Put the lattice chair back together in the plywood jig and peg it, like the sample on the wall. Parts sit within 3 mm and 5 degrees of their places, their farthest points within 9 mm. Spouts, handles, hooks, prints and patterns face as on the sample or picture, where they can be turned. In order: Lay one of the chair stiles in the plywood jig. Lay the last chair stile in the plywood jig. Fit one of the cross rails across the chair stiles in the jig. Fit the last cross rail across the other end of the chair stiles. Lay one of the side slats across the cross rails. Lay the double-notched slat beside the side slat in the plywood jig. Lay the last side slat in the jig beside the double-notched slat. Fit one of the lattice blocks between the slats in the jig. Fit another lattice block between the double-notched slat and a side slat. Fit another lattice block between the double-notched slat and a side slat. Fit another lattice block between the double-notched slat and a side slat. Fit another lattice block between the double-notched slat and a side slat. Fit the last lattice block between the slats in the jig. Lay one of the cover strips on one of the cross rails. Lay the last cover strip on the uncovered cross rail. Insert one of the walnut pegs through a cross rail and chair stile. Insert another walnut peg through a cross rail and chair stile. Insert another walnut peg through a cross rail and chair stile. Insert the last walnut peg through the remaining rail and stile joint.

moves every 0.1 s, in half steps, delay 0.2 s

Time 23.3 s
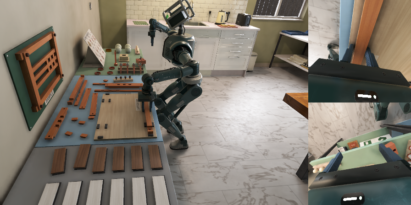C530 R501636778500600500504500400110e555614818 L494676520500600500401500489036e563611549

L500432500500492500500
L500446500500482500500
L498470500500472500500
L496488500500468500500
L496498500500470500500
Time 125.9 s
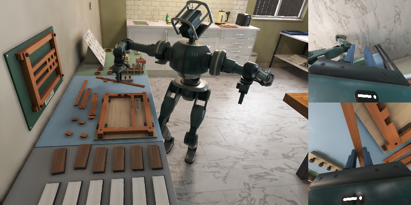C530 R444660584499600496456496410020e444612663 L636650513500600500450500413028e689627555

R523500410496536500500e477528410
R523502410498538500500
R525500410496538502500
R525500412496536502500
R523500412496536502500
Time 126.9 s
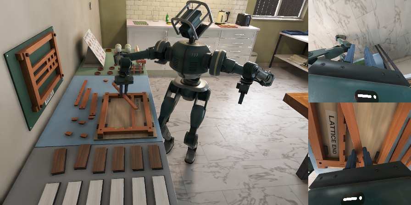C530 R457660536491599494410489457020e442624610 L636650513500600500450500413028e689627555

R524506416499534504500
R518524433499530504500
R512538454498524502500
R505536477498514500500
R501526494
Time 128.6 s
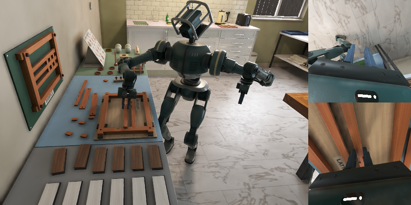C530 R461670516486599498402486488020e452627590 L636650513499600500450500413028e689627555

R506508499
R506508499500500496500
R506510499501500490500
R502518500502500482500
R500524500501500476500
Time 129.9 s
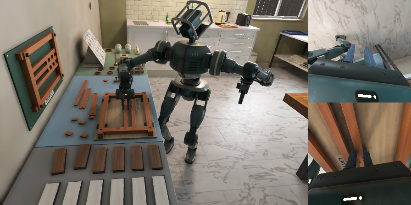C530 R462671516499600501401499487020e453628590 L636650513499600500450500413028e689627555

R498482498496500497500
R500478502501500490500
R502486504504500483500
R504496501506500481500
R504498501504500485500
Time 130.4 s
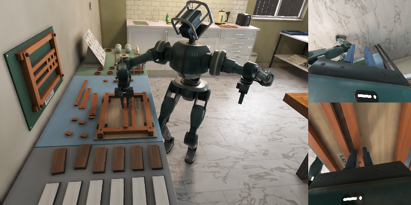C530 R462668517507600501401507487020e452627590 L636650513500600500450500413028e689627554

hold
R500500502502500498500
hold
R500500500500500500500
hold
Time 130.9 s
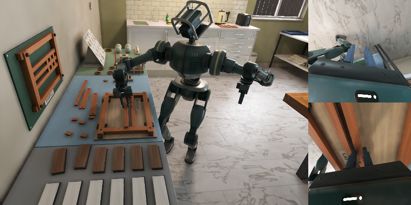C530 R462668517514599503402514488020e453627589 L636650513500600500450500413028e689627555

hold
R500508500
R500516500502502500500
R500514498
R500510496
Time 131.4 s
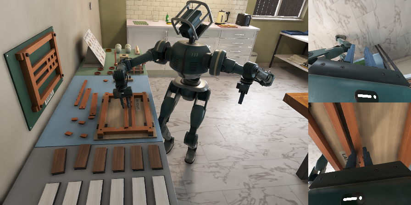C530 R462669517514599502402514488020e453628590 L636650513499600500450500413028e689627555

R500508496502502502500
R500510500
R496508500502500502500
R494508503
R494510503502500504500
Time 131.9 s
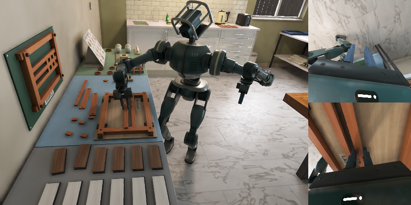C530 R462670516514599500402514488020e453629590 L636650513499600500450500413028e689627555

R494512503503502510500
R496518502500502518500
R500522500499500524500
R500510500500500516500
hold
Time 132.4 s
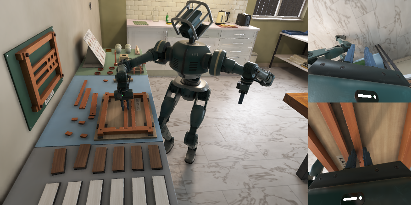C530 R462673516502600499401502488020e452629590 L636650513500600500450500413028e689627555

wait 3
R500508502
R500512502
R500522502
R500530502
R500534502
R500532502
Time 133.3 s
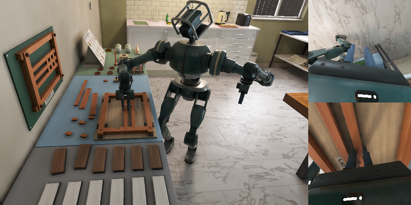C530 R462673516500600499401499488020e452629590 L636650513499600500450500413028e689627555

R500522502
R500510502
R500508502
hold
hold
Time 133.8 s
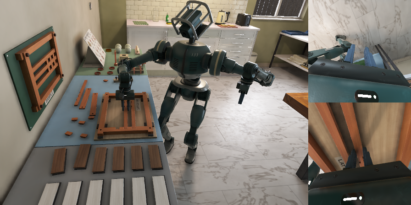C530 R462673516500600499401499488020e452629590 L636650513499600500450500413028e689627555

R500502502
R500494502
R500480500
R502468500502500498500
R502472498501500490500
R502484498500500482500
R503494496500500482500
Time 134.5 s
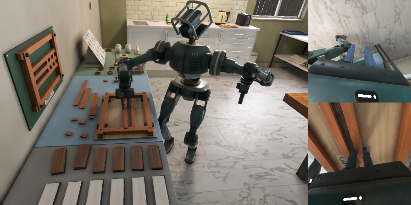C530 R462668516501600500401501488020e452627590 L636650513499600500450500413028e689627554

R502498498500500486500
R502500498499500492500
hold
hold
hold
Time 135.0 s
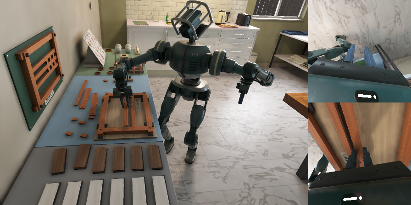C530 R462667515514599500402514488020e452627589 L636650513500600500450500413028e689627555

hold
R498510502
R498518502
R499514504
R499506506
R500504504502500500500
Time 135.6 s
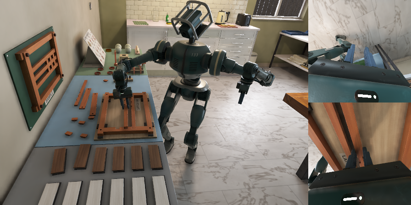C530 R462670516514599500402514488020e452628590 L636650513500600500450500413028e689627555

R500506502504498500500
R498506500
R496504500502500502500
R496504499503500506500
R496506499501500510500
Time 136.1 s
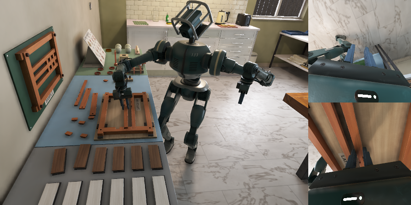C530 R462670516514599501402514488020e452628590 L636650513499600500450500413028e689627555

R498512500500500516500
R500514500499500522500
R500510500498500516500
hold
hold
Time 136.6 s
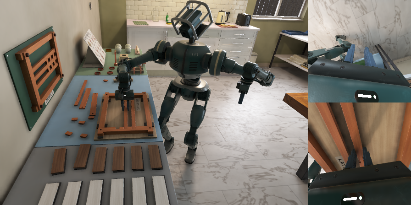C530 R461673516500600499401500488020e452629591 L636650513499600500450500413028e689627555

hold
hold
R500504500502500500510
R500504500502500500508
hold
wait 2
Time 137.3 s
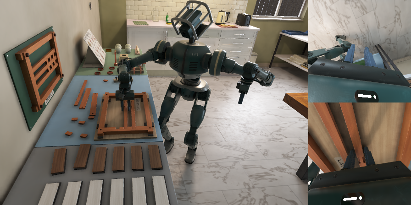C530 R461673516500600500401500488028e452629590 L636650513500600500450500413028e689627555

R500498500
hold
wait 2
R500484500
R498466502500502500500
R493452505500510500500
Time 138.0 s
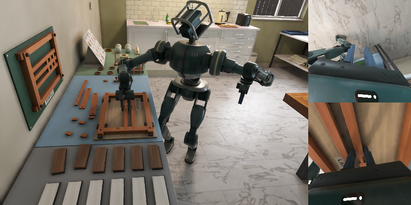C530 R461673516500600500401500488028e452628590 L636650513500600500450500413028e689627555

R485450510500520500500
R476466517500528500500
R469488524502534500500
R463500527502536500500
R463500527500536500500
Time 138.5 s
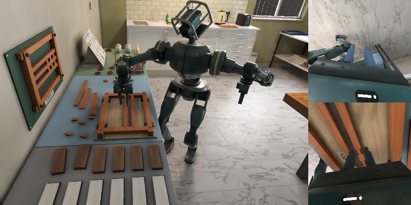C530 R457662519500600500400500505028e450624593 L636650513499600500450500413028e689627555

R463500527500536500500
R463500527500538502500
R463500527500538502500
R463500527500536500500
R463500527500536500500
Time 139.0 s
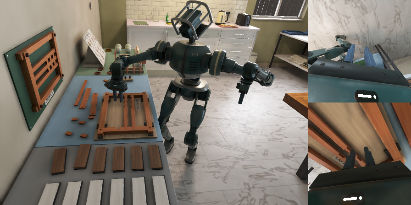C530 R447662527499600500408499540028e446625601 L636650513499600500450500413028e689627555

R463502527500536500500
R463500527500536500500
R463500527500536500500
R463500527500536500500
R463500527500536502500
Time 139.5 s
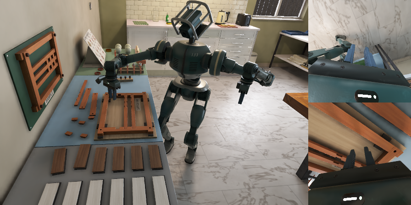C530 R436662535499600500430500571028e443625608 L636650513499600500450500413028e689627555

R463500527500536502500
R463500527500536500500
R463500527500536500500
R463500527500536500500
R463500527500536500500
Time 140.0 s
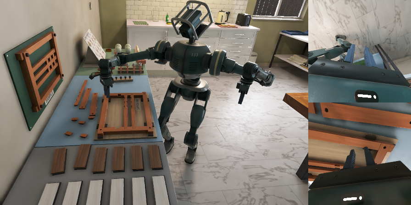C530 R426662542499600500459500591028e441624614 L636650513499600500450500413028e689627555

R463500527500536500500
R463500527500536500500
R463500527500536500500
R463500527500536500500
R465500527500536502500
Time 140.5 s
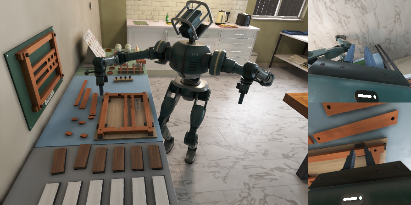C530 R417662549499600500489500599028e440624619 L636650513499600500450500413028e689627555

R465500527500536502500
R463500527500536500500
R463502527500536500500
R463500527500536500500
R463500527500536500500
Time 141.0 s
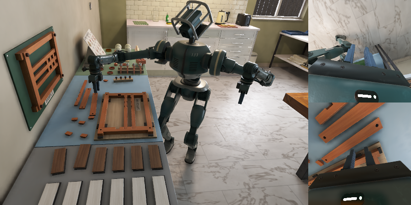C530 R406662556498600500524501597028e439623623 L636650513500600500450500413028e689627555

R463500527500536500500
R463500527500536500500
R463500527498536502500
R465500527498536502500
R465500527500536500500
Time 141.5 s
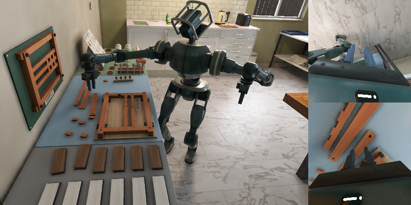C530 R396662564498600500556501583028e439622625 L636650513500600500450500413028e689627555

R463500527500538500500
R463500527500536500500
R463502527500536500500
R465502527500536500500
R465500527500536500500
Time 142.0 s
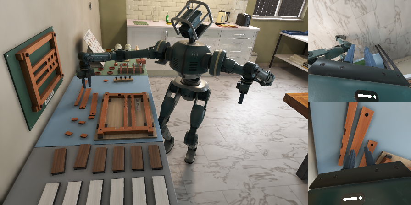C530 R385662572498600500583502556028e439621624 L636650513499600500450500413028e689627555

R465500527500536500500
R465506525500536502500
R465514525500536502500
R472534520500532500500
R482548514498524500500
